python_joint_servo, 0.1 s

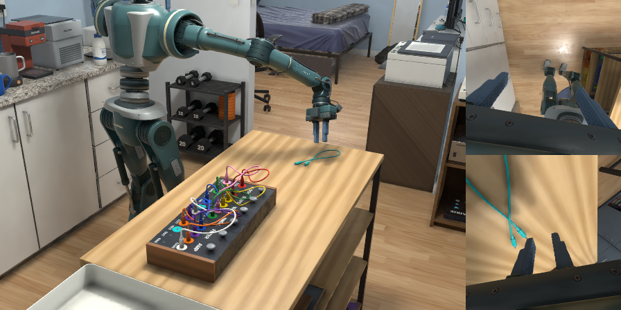R joints 70 79 -103 61 75 -79 -6, 274 -710 901, -42 -33 -84, -1 -93 37, 28. L joints -21 126 52 116 -49 96 -129, 331 252 1266, 0 0 -100, 0 -100 0, 110. Torso joints 479. Base. Camera -1257 -1652 1621, 68 61 -41, 67 -74 1
right.servo_j([1.217, 1.370, -1.790, 1.060, 1.317, -1.386, -0.097])
right.gripper.move(0.028)
left.servo_j([-0.364, 2.191, 0.905, 2.025, -0.854, 1.672, -2.258])
left.gripper.move(0.110)
torso.move(0.479)
base.move(0.000, 0.000, 0.000)

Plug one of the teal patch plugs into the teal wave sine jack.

right.servo_j([1.293, 1.297, -1.884, 0.955, 1.450, -1.519, -0.314])
left.servo_j([-0.364, 2.190, 0.904, 2.028, -0.855, 1.670, -2.258])
